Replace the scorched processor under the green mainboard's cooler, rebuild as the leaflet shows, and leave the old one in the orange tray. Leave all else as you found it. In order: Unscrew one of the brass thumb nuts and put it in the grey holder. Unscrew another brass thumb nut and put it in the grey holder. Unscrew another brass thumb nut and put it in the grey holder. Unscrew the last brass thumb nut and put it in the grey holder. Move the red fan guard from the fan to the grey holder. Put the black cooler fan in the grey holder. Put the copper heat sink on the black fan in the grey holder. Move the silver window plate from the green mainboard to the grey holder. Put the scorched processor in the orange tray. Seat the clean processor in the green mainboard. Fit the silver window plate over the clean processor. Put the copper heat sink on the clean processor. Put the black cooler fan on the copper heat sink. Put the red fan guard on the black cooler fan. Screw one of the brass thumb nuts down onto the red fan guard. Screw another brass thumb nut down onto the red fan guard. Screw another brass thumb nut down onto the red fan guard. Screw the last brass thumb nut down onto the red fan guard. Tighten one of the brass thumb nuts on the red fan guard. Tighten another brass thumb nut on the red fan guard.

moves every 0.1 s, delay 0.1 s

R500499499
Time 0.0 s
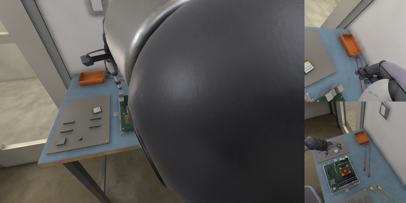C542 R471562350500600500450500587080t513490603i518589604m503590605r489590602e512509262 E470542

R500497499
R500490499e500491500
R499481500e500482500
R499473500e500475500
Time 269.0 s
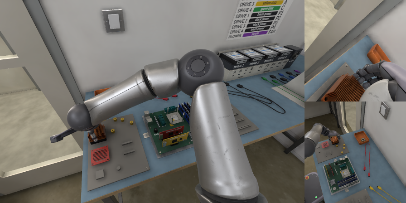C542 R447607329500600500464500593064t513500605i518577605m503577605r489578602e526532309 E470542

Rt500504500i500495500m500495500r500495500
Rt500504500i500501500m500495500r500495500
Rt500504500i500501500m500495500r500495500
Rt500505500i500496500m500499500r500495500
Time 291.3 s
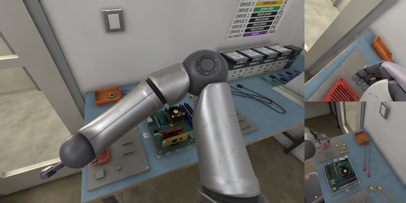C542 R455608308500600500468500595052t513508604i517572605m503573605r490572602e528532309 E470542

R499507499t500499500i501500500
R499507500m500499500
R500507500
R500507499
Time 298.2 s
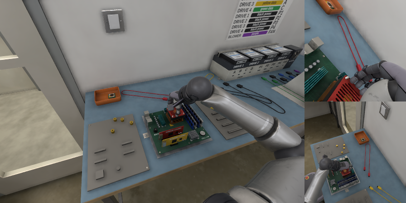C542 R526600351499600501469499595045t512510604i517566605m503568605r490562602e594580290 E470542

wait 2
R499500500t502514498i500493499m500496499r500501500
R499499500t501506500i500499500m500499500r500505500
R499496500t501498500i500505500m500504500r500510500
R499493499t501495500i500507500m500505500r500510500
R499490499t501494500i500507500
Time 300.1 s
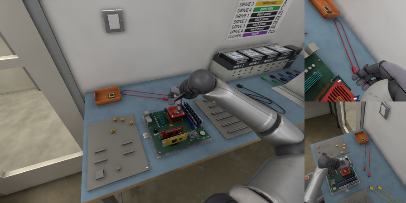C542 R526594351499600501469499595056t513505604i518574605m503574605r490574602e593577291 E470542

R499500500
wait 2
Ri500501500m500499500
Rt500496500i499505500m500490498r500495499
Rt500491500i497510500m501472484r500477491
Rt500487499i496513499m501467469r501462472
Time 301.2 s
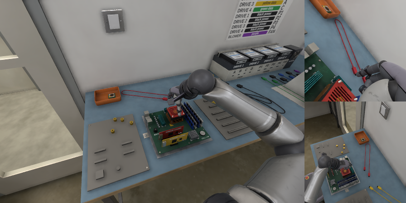C542 R525594351499600501469499595060t512490603i513589604m505537568r491533563e593577292 E470542

Rm500500496r500501496
R494500499t500509500i500492501
R484500498500499500500t500514496i500488497
R469500497500497500500t500515489i500486490
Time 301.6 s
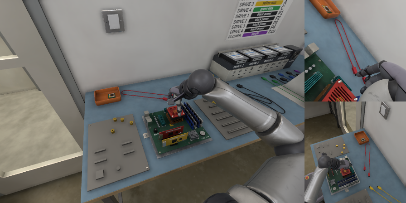C542 R525594351499600501469499595057t512491604i512587604m505537563r492534556e593577292 E470542

R455500495500495500500t500512488i500488487
R444500494500494500500t501511491i501490491
R438501493500494500500t501511496i501490496e466449525
R435502494500493500500t501509498i501490499e459453526
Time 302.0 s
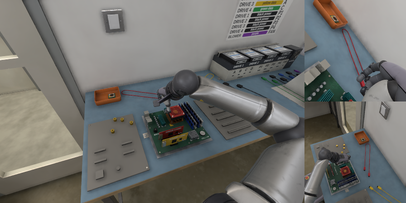C542 R511594350499600500464499593030t513510592i513568593m505537563r492534556e588564297 E470542

R434503493500493500500t500505499i500495499e453458525
R440510494500493500500i501495500e454470523
R451524495t500499500
R467533496500497501500t500501500
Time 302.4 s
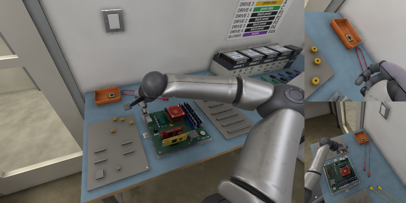C542 R489596348500600500457500590017t513518590i514560591m505537563r492534556e573548306 E470542

R482533498t501503500i500499500
R493523498500499501500t500501500i500498500
R498512499t500503499i500496498m500500498r500500499
Rt500501500i500499500m500500499r500500499
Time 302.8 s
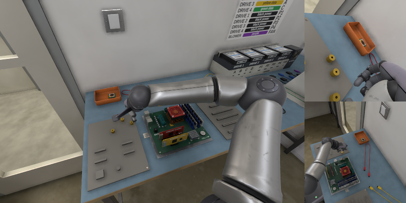C542 R481607347500600500455500589014t514520590i514557592m505537563r492534556e565548311 E470542

R500500499i500502500m500500501r499500500
Rm500500501r500500501
hold
hold
hold
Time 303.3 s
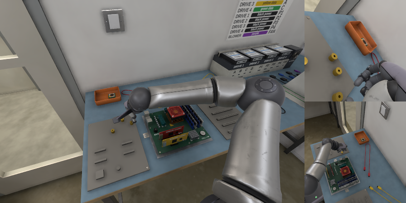C542 R481608347500600500454500589013t514521590i514558591m505536562r492534556e565548311 E470542

hold
R499506499
R499512498
R499518498
R499518498
R500517498
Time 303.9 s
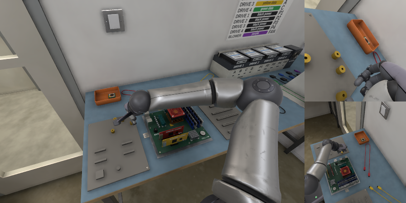C542 R481611346500600500454500589013t514521590i514558591m505536562r492534556e564549312 E470542

R500514498
R500510499
hold
hold
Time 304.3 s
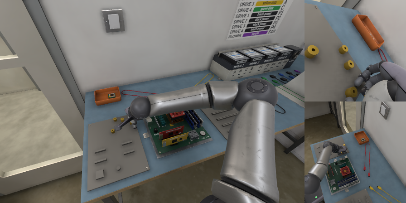C542 R481617346500600500454500589013t514521590i514558591m505536562r492534556e563550313 E470542

R499499499
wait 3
Rt500504500i500496500
Rt500505500i500495500
hold
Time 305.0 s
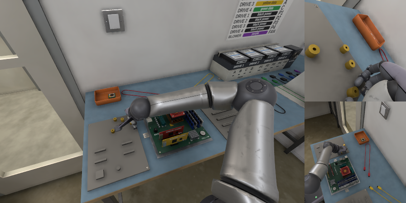C542 R481617346500600500454500589012t514522590i514557591m505536562r492534556e563551313 E470542

Rt501503500i501495500
Ri501495500
Ri500495500
Rt500498500i500499500
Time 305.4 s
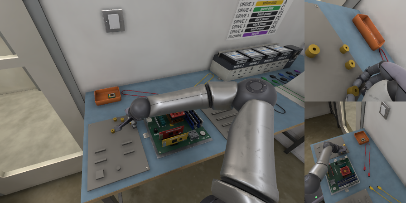C542 R481617346500600500454500589005t515526591i515551592m505536562r492534556e563551313 E470542

Rt500501498i500498498m500500499r500500499
Rt500503498i501498498m500500497r500500497
Rt500504498i500496498
Rt500504499m500500497
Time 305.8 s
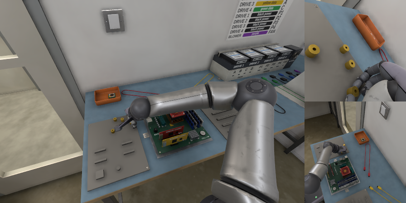C542 R481617346500600500454500589004t515526590i515549591m505536561r492534555e563551313 E470542

Rm500500497r500500498
Ri501497499r500500498
Ri501496499m500500497r500500498
Rr500500498
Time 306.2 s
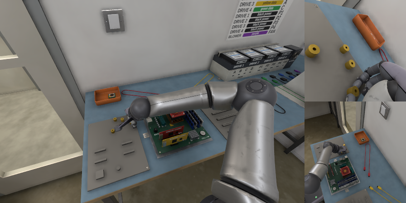C542 R481617346500600500454500589004t514526590i515549591m505537557r492534552e563551313 E470542

R500494499
R500487499m500501498r500501498
R499474499
R500463499
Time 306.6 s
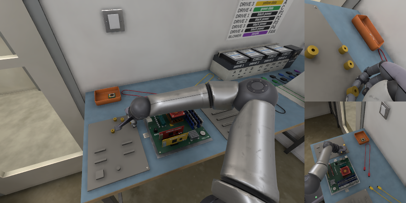C542 R481615346500600500454500589004t514526590i516549592m505537555r492534550e564550312 E470542

R507452499
R517448499
R535459498500497499500
R550475497500494499500
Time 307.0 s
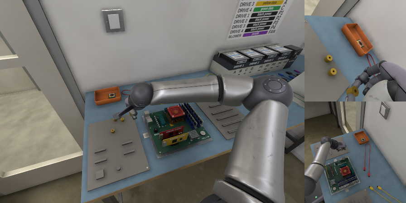C542 R483600346499600500454500589004t514526590i516549592m505538554r492535549e568546309 E470542

R560490496500493500500
R563497495500493500500
R561500495500494499500
R558501495500494499500
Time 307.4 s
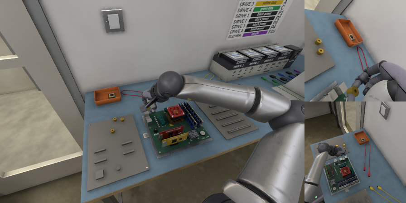C542 R502594345499600500448499585004t514526590i516549592m505538554r492535549e585560299 E470542

R548503496500495499500
R538506497499496499500e513542478
R524511499e509523483
R513515500
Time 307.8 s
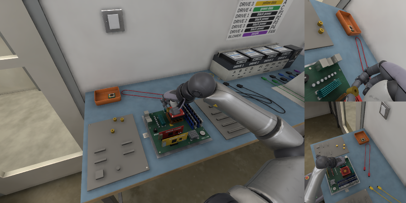C542 R521595344499600501442499582004t514526590i516549592m505538554r492535549e594581290 E470542

R504512500500500499500
hold
hold
hold
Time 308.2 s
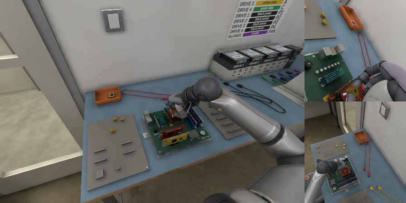C542 R524599344500600500442500581004t514526590i516549592m505538554r492535549e595584287 E470542

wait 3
R499502499
R499504500
R499506500
R499505500
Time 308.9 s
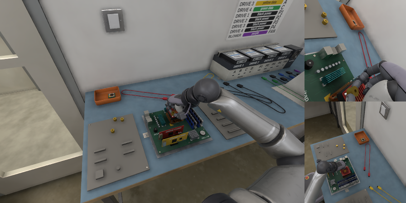C542 R524600344500600500442500581004t514526590i516549592m505538554r492535549e596584287 E470542

R499503499
Rt501504499i500496497r500501499
hold
hold
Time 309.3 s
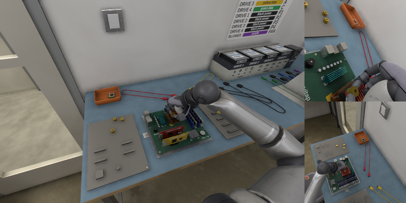C542 R524601344500600500442500581004t515526590i515549591m505538554r492536548e596585286 E470542

R499501500t501506498i501494497
R499502500t501509496i502491495
R499502500
R499501500500501500500t501510496i502490495m500500499r500500499
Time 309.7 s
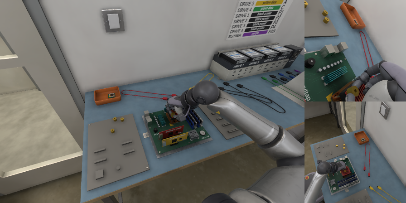C542 R524602344500600500442500581004t515527590i516549591m505538554r492536548e596585286 E470542

R499501499500508500500
R500501499500518500500
R500501499500531500500
R500501498500542500500
